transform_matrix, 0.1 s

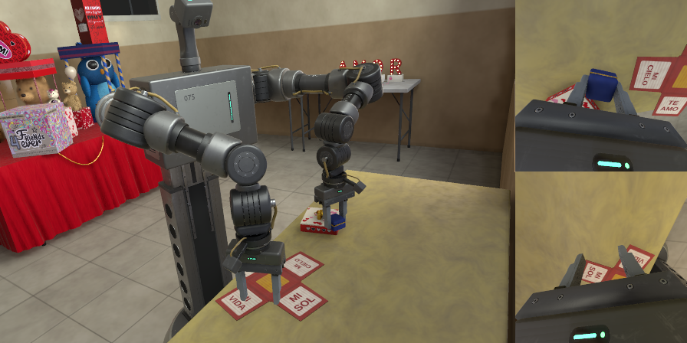R 626 -210 124, 0 0 -100, -79 -62 0, 60. L 491 171 94, 0 0 -100, -15 -99 0, 45. Base. Camera 1143 -548 634, -77 54 -35, 60 79 -9
right matrix: 0.619 -0.786 -0.002 0.626 -0.786 -0.619 -0.004 -0.210 0.002 0.004 -1.000 0.124; gripper: 0.060
left matrix: 0.988 -0.154 0.001 0.491 -0.154 -0.988 0.003 0.171 0.001 -0.003 -1.000 0.094; gripper: 0.045
base: 0.000 0.000 0.000

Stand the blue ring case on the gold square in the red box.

right matrix: 0.779 -0.626 0.004 0.629 -0.626 -0.779 0.003 -0.206 0.002 -0.005 -1.000 0.118
left matrix: 0.996 -0.094 -0.005 0.488 -0.094 -0.996 -0.003 0.104 -0.005 0.003 -1.000 0.094; gripper: 0.040
